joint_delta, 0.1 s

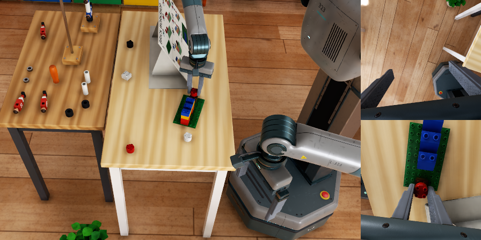R joints 66 55 -98 122 -117 75 25, 449 -274 59, 0 0 -100, 74 -68 0, 30. L joints 106 52 -95 91 100 -98 39, 634 369 403, 0 0 -100, 0 -100 0, 128. Torso joints 761. Base. Camera 1077 725 1365, -31 -53 -79, -89 44 5

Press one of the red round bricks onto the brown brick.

R498497500496498498500470 B500500500
